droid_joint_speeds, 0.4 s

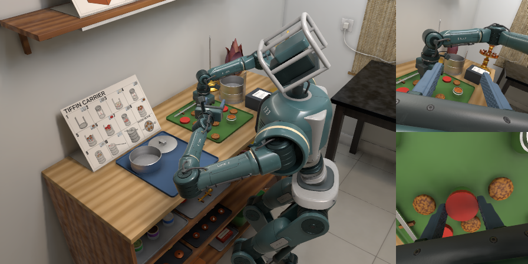R joints 92 59 -104 92 -89 78 149, 484 -344 43, 0 0 -100, -90 44 0, 53. L joints 74 30 -85 116 -53 5 -50, 370 -136 249, 3 -100 0, -100 -3 1, 68. Torso joints 327. Base. Camera -2 1194 1050, 26 -78 -57, -95 -30 -3

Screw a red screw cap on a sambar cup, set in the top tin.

[0.07, 0.05, 0.04, 0.09, 0.01, 0.09, -0.05, 0.61, 0.01, 0.01, -0.01, 0.01, 0.00, -0.01, 0.00, 0.38, 0.000, 0.000, 0.000, 0.000]
